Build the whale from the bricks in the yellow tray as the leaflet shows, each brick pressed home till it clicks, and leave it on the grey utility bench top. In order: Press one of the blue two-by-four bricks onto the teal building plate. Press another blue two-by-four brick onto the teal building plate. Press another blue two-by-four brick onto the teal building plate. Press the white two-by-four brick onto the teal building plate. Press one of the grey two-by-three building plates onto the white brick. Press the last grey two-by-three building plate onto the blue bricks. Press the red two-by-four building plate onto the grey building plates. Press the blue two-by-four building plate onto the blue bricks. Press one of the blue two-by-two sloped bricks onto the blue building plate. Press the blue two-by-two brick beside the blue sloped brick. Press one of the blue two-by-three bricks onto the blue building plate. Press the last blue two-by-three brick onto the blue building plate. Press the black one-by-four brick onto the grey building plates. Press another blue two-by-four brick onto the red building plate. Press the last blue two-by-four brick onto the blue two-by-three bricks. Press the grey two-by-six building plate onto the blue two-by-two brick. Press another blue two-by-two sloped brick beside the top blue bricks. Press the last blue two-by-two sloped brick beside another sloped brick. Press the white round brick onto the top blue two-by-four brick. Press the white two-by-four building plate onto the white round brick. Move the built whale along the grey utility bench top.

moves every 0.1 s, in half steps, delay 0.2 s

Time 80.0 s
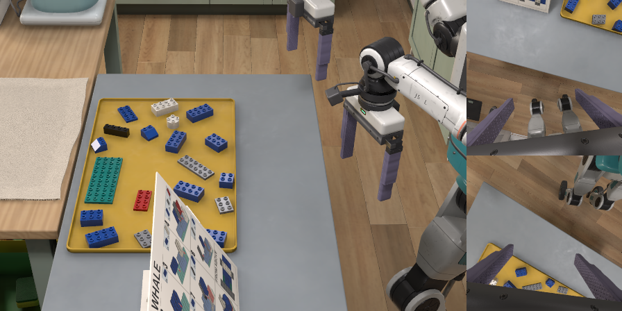C538 R537736631500600500541500409128e585673688 L560745542500600500459500591128e612692489

hold
B505500498
B517500492
B533500485
B546499480
B552499478
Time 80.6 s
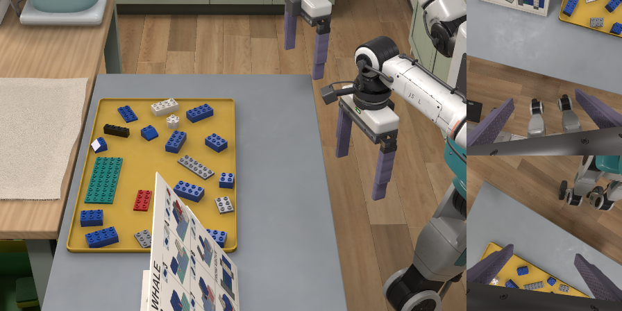C538 R534735631500600500540500408128e583673688 L556744542499600500460500592128e609692489

B550499478
B542499481
B529499487
B513500494
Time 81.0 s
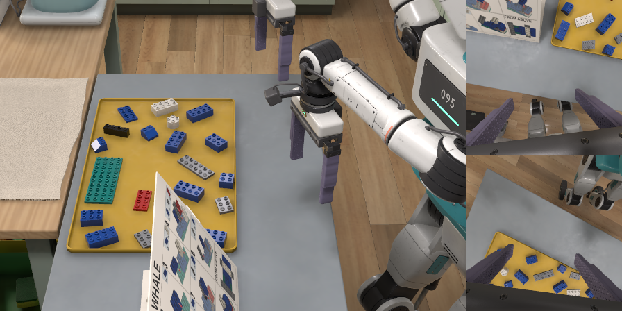C538 R516736630500600500534500406128e570673684 L531745540500600500467500594128e582692484

B502500503
B498500515
B499500527
L498502497 B500500537
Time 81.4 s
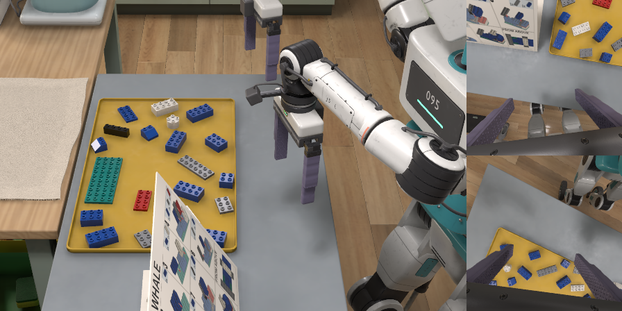C538 R511736630500600500533500406128e564673683 L526745539500600500467500594128e572692483

R498500497 B500500547
B500500556
B501500563
B501500569
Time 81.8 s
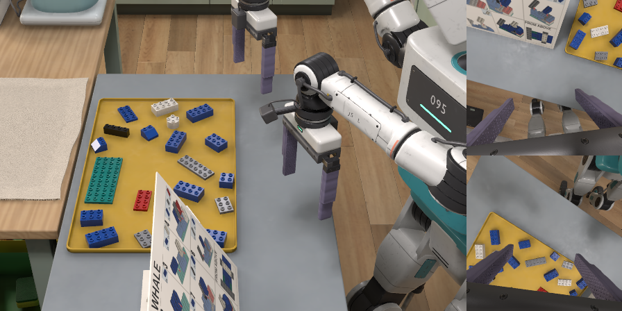C538 R506736614500600500545500411128e554673675 L532745526500600500455500590128e584692477

R499502498 L501500497 B500500573
B500500575
B500500575
B500500573
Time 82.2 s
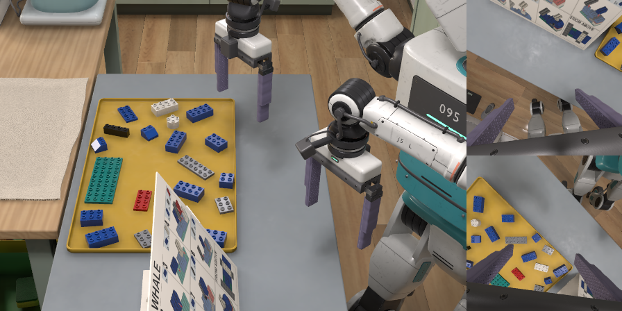C538 R500736586500600500563500422128e535672657 L546745506500600500437500578128e606692469

R500500500 B500500569
B500500564
B500500557
L498500501 B500500548
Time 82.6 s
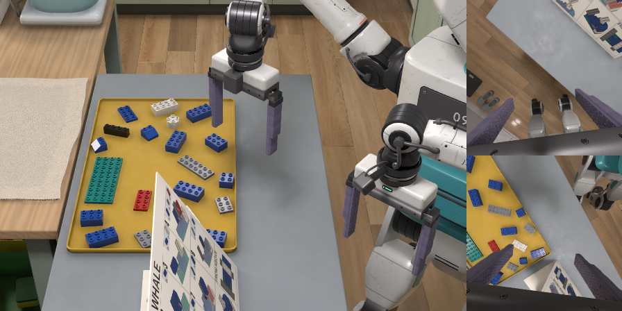C538 R502736557500600500579500438128e519672633 L564745489500600500421500562128e632692467

R499500503 B500500538
B500500528
L499500503 B500500516
R498500501 L497500502
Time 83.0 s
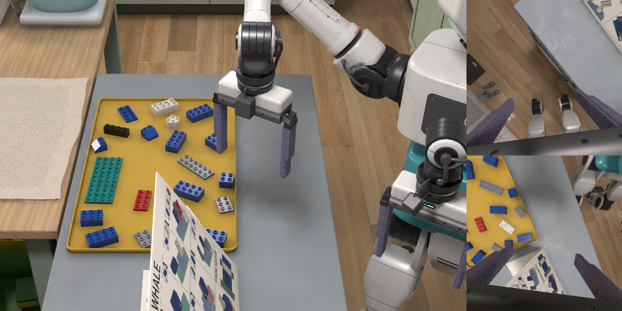C538 R506736540500600500587500450128e512672616 L577745481500600500414500550128e648692469

hold
L500500500
hold
hold
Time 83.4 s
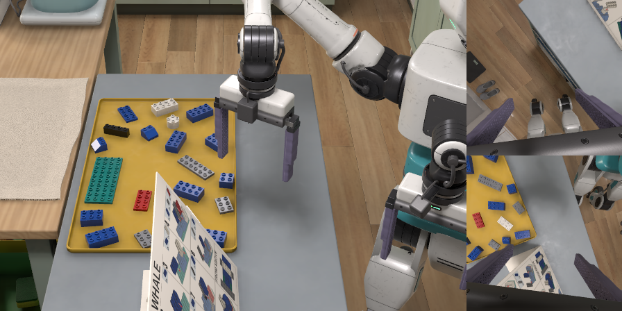C538 R507736538500600500587500451128e511673613 L578745480500600500413500549128e651692469

hold
L493494497498504504500
L483484492493508512500
L462462480487518523500
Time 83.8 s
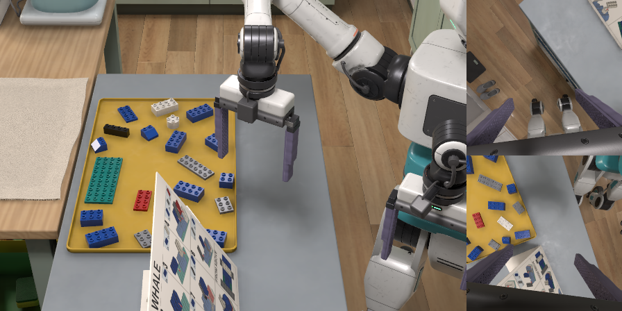C538 R507736538500600500587500451128e511673613 L578745480500600500413500549128e651692469

L438442469480528538500
L424428462478534551500
L420422460481536554500
L423426460483536554500
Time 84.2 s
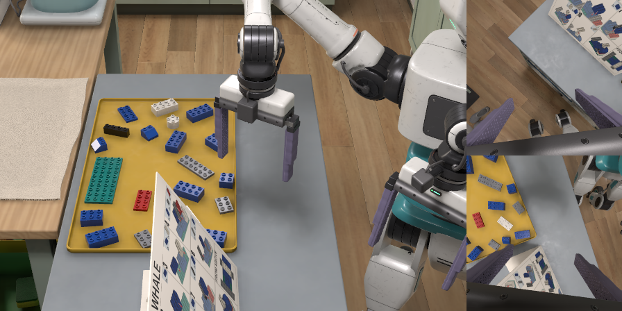C538 R507736538500600500587500451128e511673613 L567735475476597490424488564128e654690469

L431434465487532549500e532526483
L454456475493520533500e519518489
L477476487498510518500
L489492495498504508500
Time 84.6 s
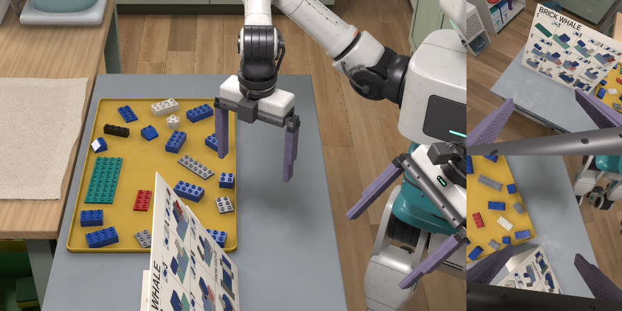C538 R507736538500600500587500451128e511673613 L552719467440580491450472582128e661694466

hold
L501500502
hold
hold
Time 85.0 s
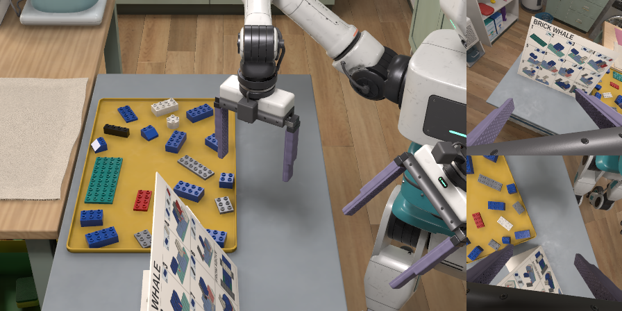C538 R507736538500600500587500451128e511673613 L550718466436576493455470584128e662696465

hold
R498500508500508500460
R498502518500520500460
R495510539500542500460 L500500500
R492520563500564500460
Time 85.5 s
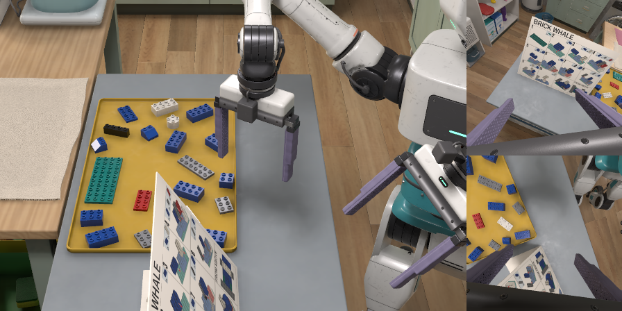C538 R506736539500600500586500449128e511673614 L550718466436576493454470584128e662696465

R490536574500576500460
R489550577500580500460e500554572
R491556576502580499460e507554572
R492558575502578499470e521540568
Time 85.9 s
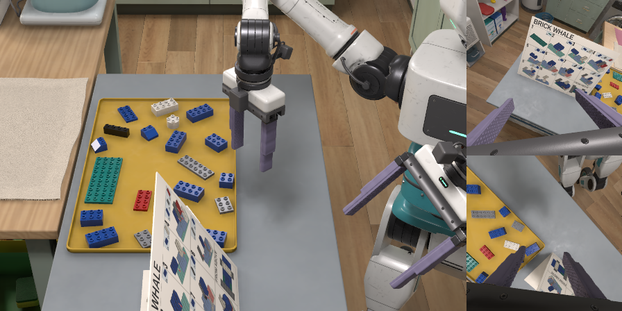C538 R505741551500600499556499417067e511680626 L550717466436576493455470584128e662696465

R491558576503578501500e543510565
R490558579503580501500e562482560
R490558582503582501500e571468552
R490558582503582501500
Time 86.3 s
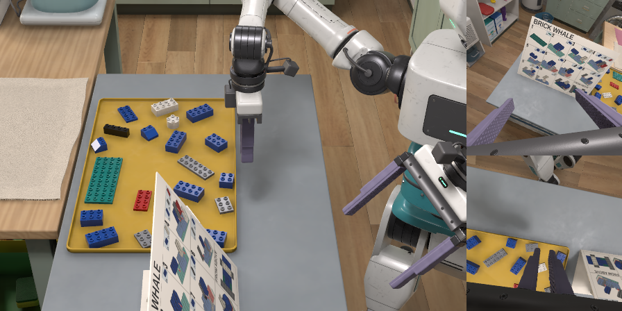C538 R503754567500600499498499400018e516688642 L550718466436576493455470584128e662696465

R490558579502582499500
R490558579500582500500
R490558579501582502500
R492558578501580502500
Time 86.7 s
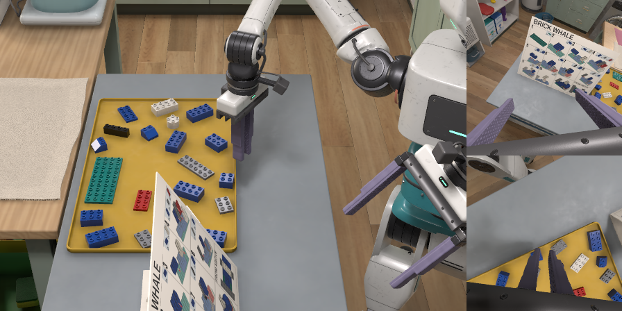C538 R501767585500600500438500421018e531682651 L550717466436576493455470584128e662696465

R490556574500576500500
R491552569502572499500
R495540549503552501500
R497524528501528502500
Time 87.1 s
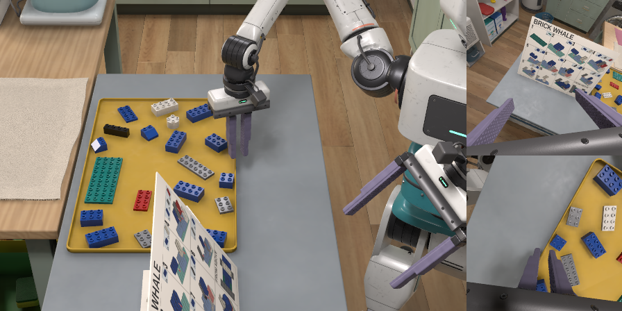C538 R499780602500600499404500472018e541677654 L550718466436576493454470584128e662696465

R499510513501512502500
hold
hold
R499514498
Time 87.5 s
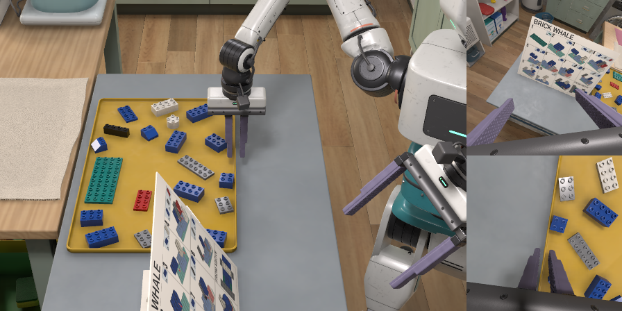C538 R498786610500600500400500499018e542676653 L550718466436576493454470584128e662696465

R499526498
R499530498
R500526500
R500520500
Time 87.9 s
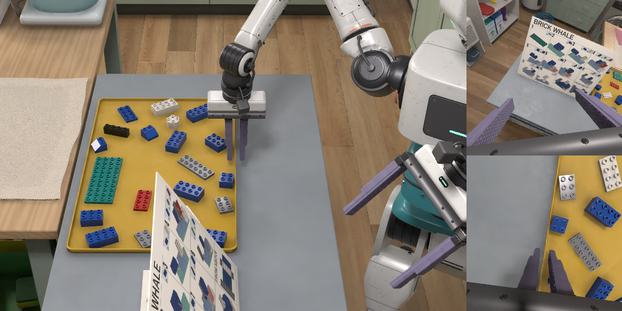C538 R498789610500600500400500499018e539676653 L550717466436576493454470584128e662696465

R500512500500500500482
R500506500
R500504500
hold
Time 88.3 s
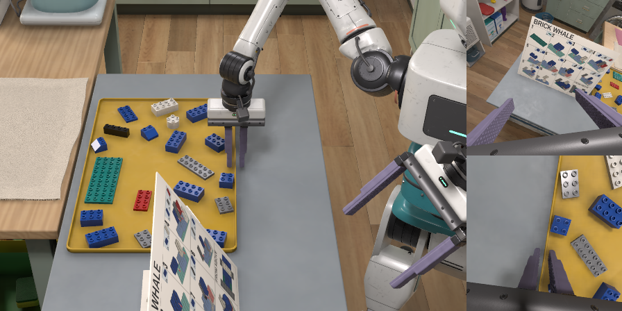C538 R498794610500600500400500499018e536678652 L550717466436576493454470584128e662696465

hold
hold
hold
R506500501
R513500501
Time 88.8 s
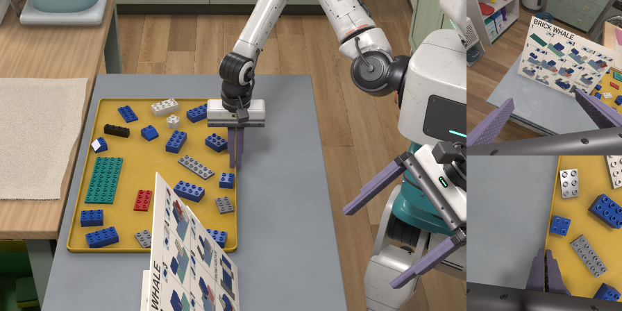C538 R497794610500600500400500499004e536678652 L550718466436576493454470584128e662696465

R526500502
R534500501
R539500501
R537500502
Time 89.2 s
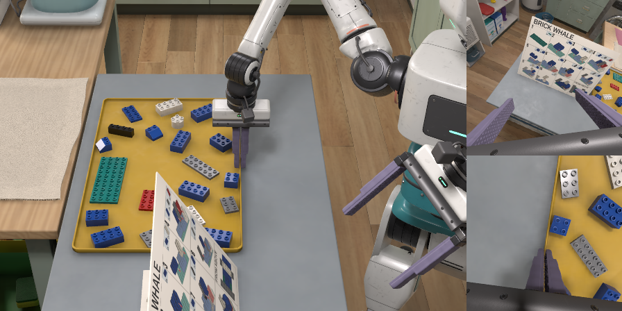C538 R501794610499600500400499499004e538677652 L550718466436576493454470584128e662696465

R527500501
R516500499
R507500500
R503500501
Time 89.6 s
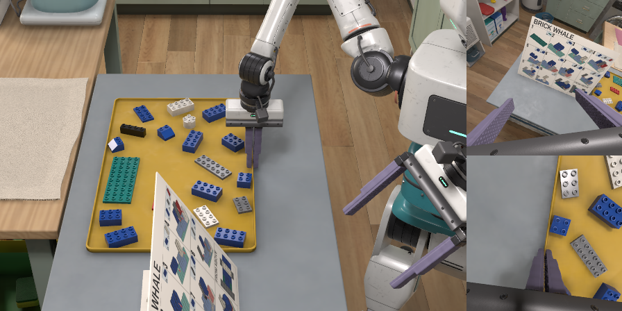C538 R508794610499600500400499499004e541674652 L550717466436576493454470584128e662696465

hold
hold
R500500500500500500512
hold
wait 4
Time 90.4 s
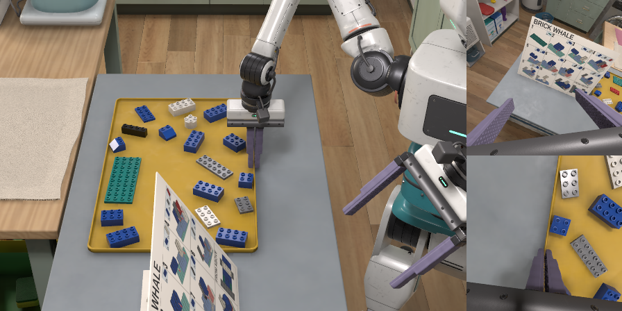C538 R508794610500600500400500499010e542674652 L550718466436576493454470584128e662696465

R500492500
R500480500
R500470500
R498468497
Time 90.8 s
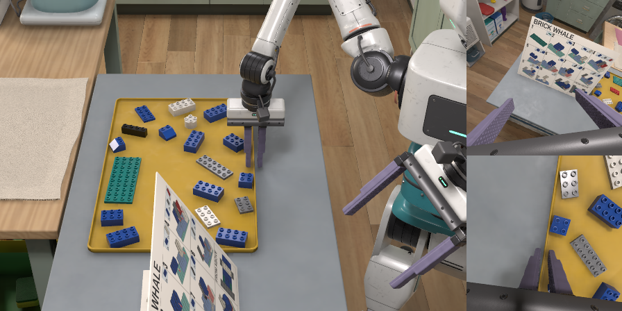C538 R508793610500600500400500499016e542674652 L550718466436576493454470584128e662696465

R484476484499508498500
R464490464499520498500
R442500442500528500540
R424502426500536500540
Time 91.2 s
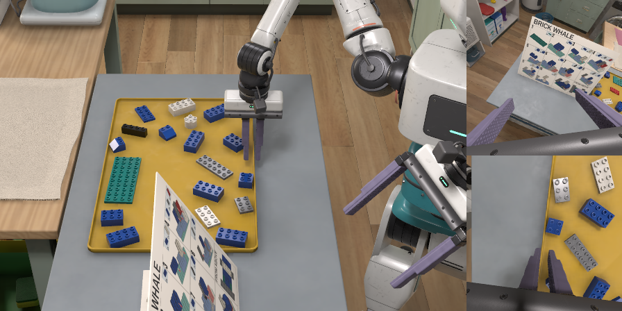C538 R506787607500600500400500504016e545672652 L550717466436576492454470584128e662696465

R419500419500540500540
R423500421500538500540
R439500437499530503540
R463500462499520503532
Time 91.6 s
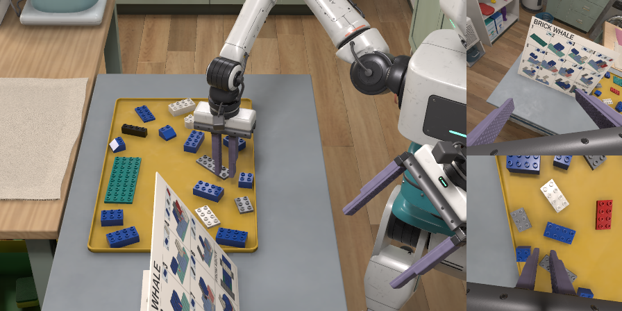C538 R490787591501600500405501531033e527678645 L550718466436576492454470584128e662696465

R482500483
R494500494498502501500
hold
hold
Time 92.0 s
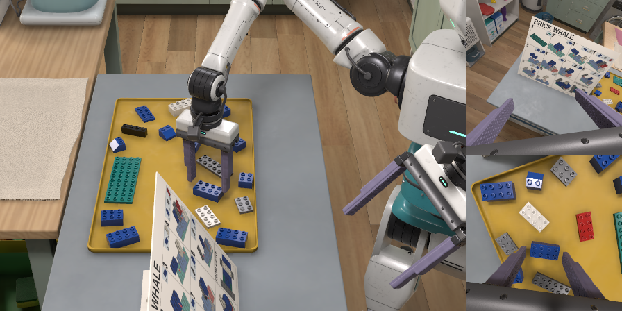C538 R482787584501600500410500543075e517683639 L550717466436576492454470584128e662696465

R501506502
R499510503501500502500
R500514500
R500516500
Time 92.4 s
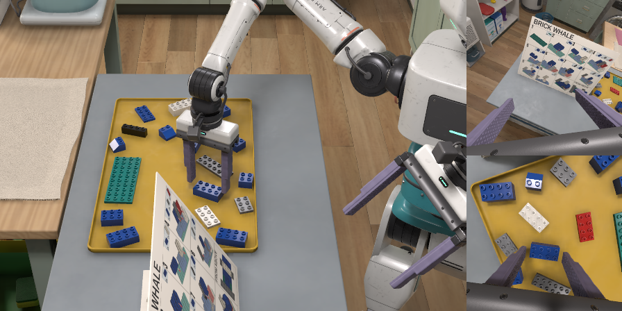C538 R482788584500600500410500543075e517683639 L550717466436576493454470584128e662696465

R500518500
R500516500
R500512500
R500508500500500500460
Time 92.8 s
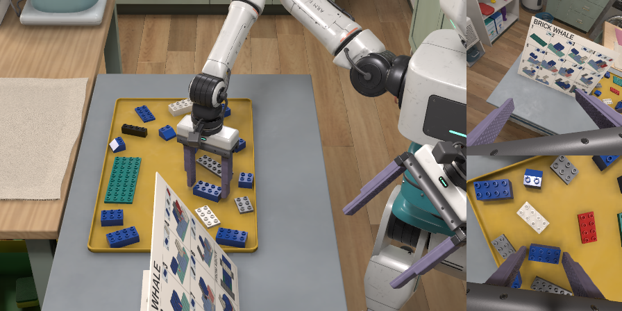C538 R482791584500600500410500543075e516684639 L550718466436576493454470584128e662696465

R500504500500500500460
R500502500500500500460
hold
R500502500500500500490
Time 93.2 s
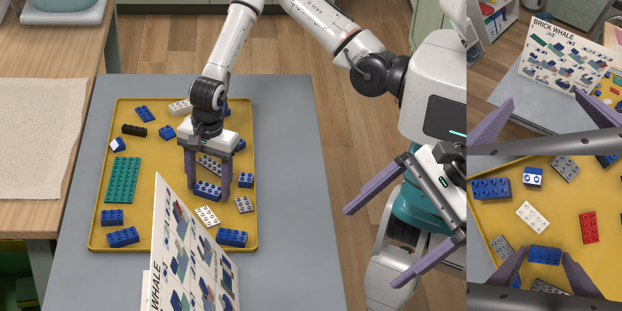C538 R482793584500600500410500543067e515685638 L550718466436576493454470584128e662696465

R500502500500500500490
R500502500500500500490
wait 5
R500488500
R500472500
R500466500
R498470501500502500500
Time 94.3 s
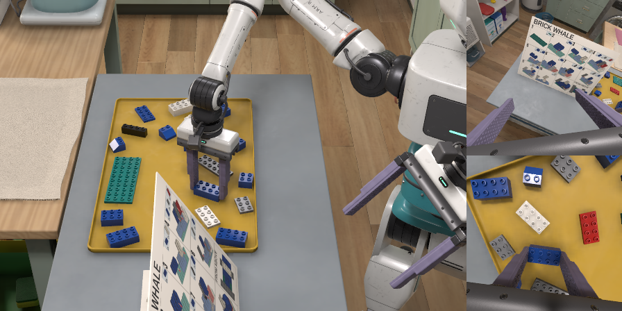C538 R482792584500600500410500543062e515685638 L550718466436576493454470584128e662696465

R482482502500512500500
R463494506499526498500
R436500509499548498500
R411502514501566502500
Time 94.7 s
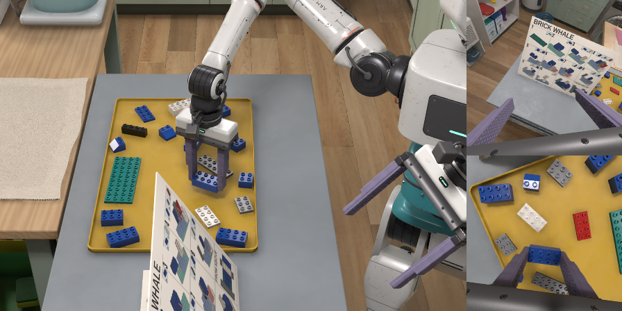C538 R481786584500600500412499547062e517683639 L550717466436576493454470584128e662696465

R397500516501574502500
R394500518501576502500
R395500515501578502500
R398500513501574504500
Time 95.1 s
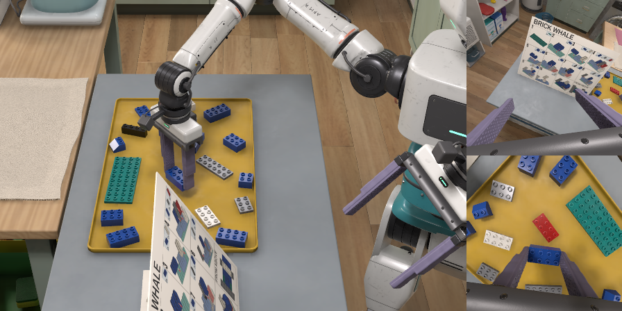C538 R463786587501600500442501581062e511688635 L550717466436576492454470584128e662696465

R417500512501560504500e468558478
R440502511501544502500
R468506507501524502500
R489510502
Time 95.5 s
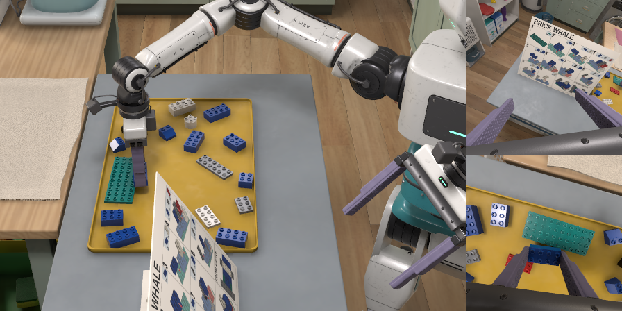C538 R441786590501600500493500600062e503701629 L550718466436576492454470584128e662696465

R496510498
R499512498
R500510500
hold
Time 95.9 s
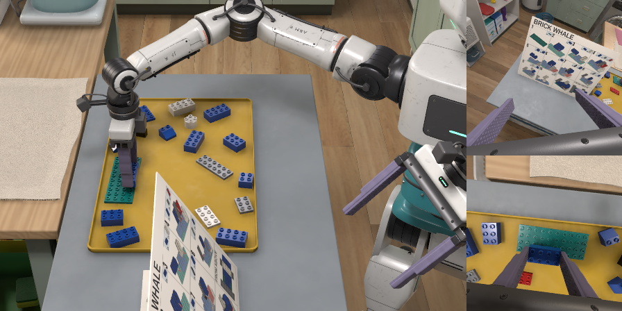C538 R437788591500600500503500600062e501705628 L550717466436576493454470584128e662696465

hold
R502502499
R502506499
R500506500
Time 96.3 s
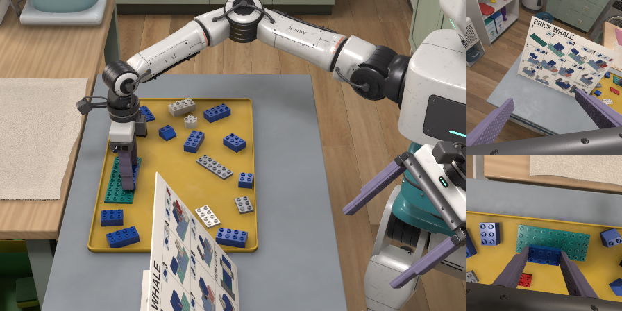C538 R437789591500600500503500600062e501706628 L550717466436576493454470584128e662696465

R500508500
R500508500
R500510500
R500514500
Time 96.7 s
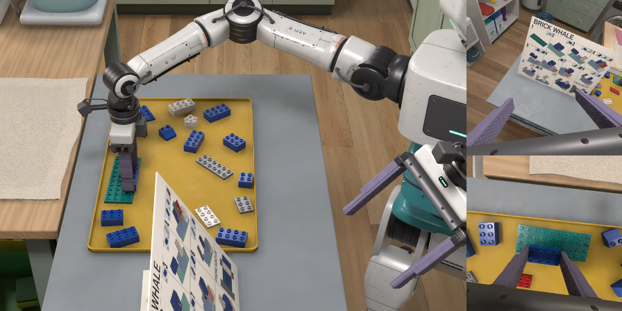C538 R437790591500600500503500600062e501706628 L550718466436576493454470584128e662696465

R500522500
R500530500
R501536502
R501538502
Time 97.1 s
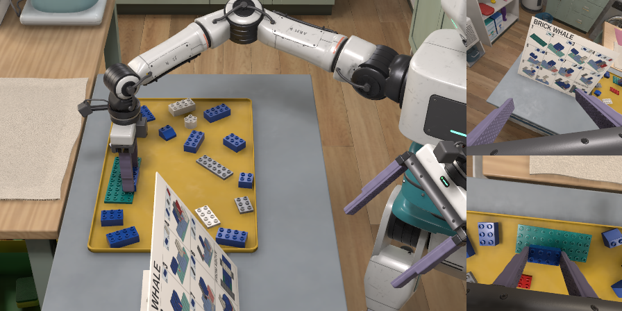C538 R437790591500600500503500600062e501707628 L550717466435576493455470584128e662696465

R501536502
R500524500
R500512500
R500508500
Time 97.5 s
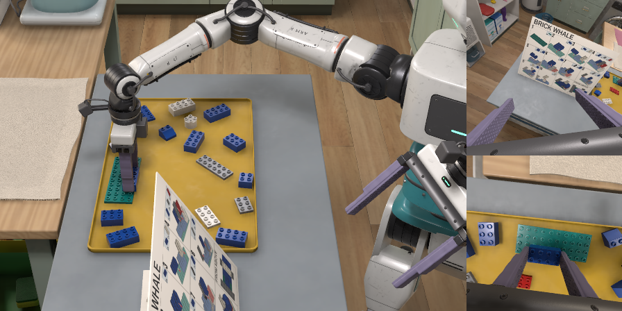C538 R437790591499600500503500600062e501707628 L551717466435576493455470584128e662696465

hold
hold
hold
R500500500
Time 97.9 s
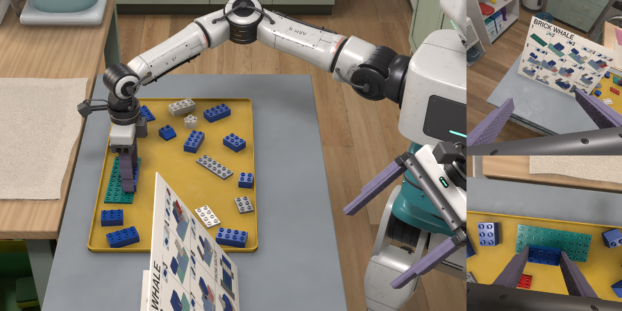C538 R437790591500600500503500600062e501707628 L550717466436576493454470584128e662696465

R500494500
R496494501
R491498501
R493504500
R497506499
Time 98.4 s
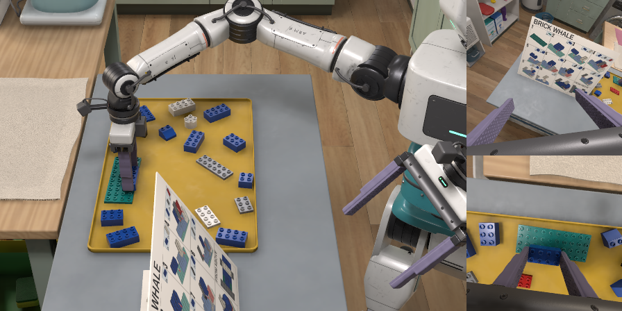C538 R437790591500600500503500600062e501706628 L550717466436576493454470584128e662696465

R500506500
R500510500
R500514500
R500520500
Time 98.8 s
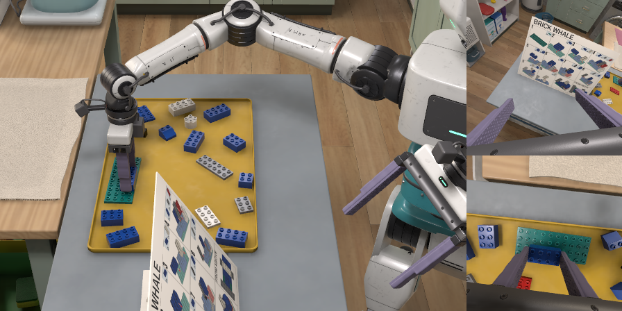C538 R436791591500600500503500600062e500707627 L550717466436576493454470584128e662696465

R500528500
R500534500
R501534502
R501528502
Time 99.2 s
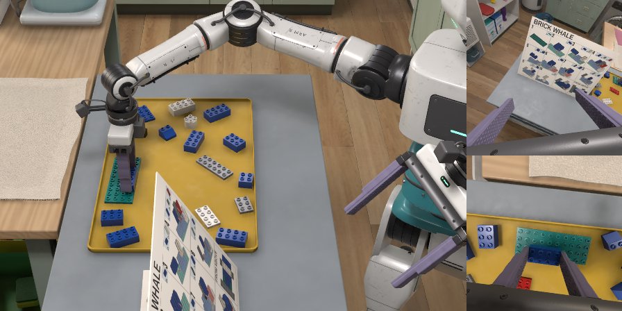C538 R436791591499600500503500600062e500708627 L550717466435576493455470584128e662696465

R500516500
R500504500
R500500500
hold
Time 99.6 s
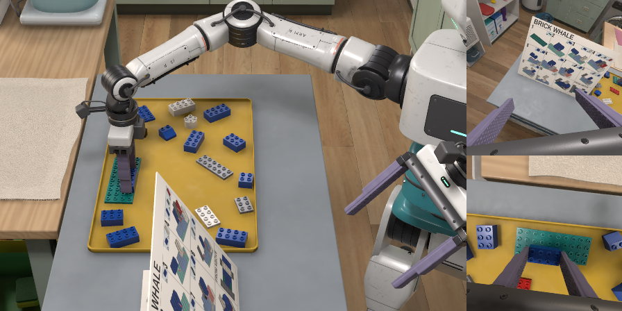C538 R436791591500600500503500600062e500708627 L550717466436576493454470584128e662696465

hold
hold
R500500500500500500510
R500500500500500500507
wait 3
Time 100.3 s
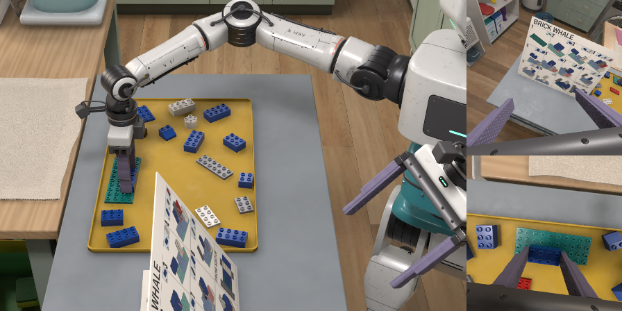C538 R436791591500600500503500600062e500708627 L550717466436576493454470584128e662696465

hold
R500498500
R500486500
R502466499
R507440496500496500500
